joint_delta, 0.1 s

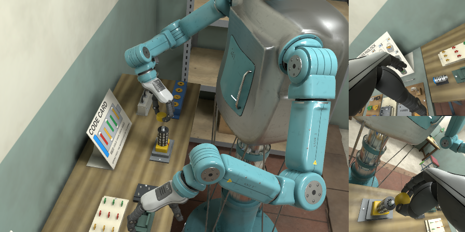R joints 42 27 -53 101 82 -89 -67, 338 -73 975, 0 0 -100, -56 83 0, 27, tips 15 24 124, 22 66 125, 4 67 125. L joints 12 37 9 112 37 -84 6, 457 397 1029, 0 0 -100, -100 0 0, 96, tips 15 12 123, 21 -106 124, 4 -106 125. Torso joints 431. Base. Camera 589 965 1833, -21 -75 -63, -97 24 5

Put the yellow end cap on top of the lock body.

R500493490492506490473485t503524493i499484494m500494497 B500500500
